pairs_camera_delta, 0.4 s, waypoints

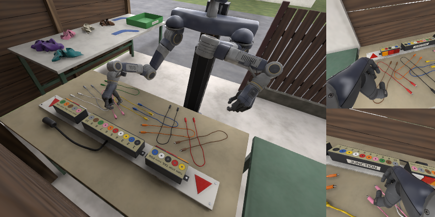R -277 -8 889, 29 84 46, -60 54 -59, 15, tips 17 26 107, 17 68 108, 6 44 74, -10 40 66, -22 39 59. L 316 -11 741, -50 46 73, 41 -62 67, 16, tips 17 -26 107, 17 -69 108, 6 -44 74, -10 -40 66, -21 -39 60. Base. Camera 1482, 6 -72 -70

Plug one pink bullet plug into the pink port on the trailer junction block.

R: position x=-8 y=+30 z=+27 rotation rx=-1.2 ry=+1.3 rz=-0.2 grip=-3 thumb thumb_x=+0 thumb_y=+2 thumb_z=+0 index index_x=+0 index_y=-2 index_z=-1 middle middle_x=+0 middle_y=+0 middle_z=+0 ring ring_x=+0 ring_y=+0 ring_z=+0 little little_x=+1 little_y=+0 little_z=+0 | L: position x=+98 y=+47 z=+22 rotation rx=+6.9 ry=-11.9 rz=+10.6 grip=-4 thumb thumb_x=+0 thumb_y=-2 thumb_z=+0 index index_x=+1 index_y=+4 index_z=-1 middle middle_x=+0 middle_y=+0 middle_z=+0 ring ring_x=+0 ring_y=+0 ring_z=+0 little little_x=+0 little_y=+0 little_z=+0 | base forward=+0 left=+0 turn_left=+0.0
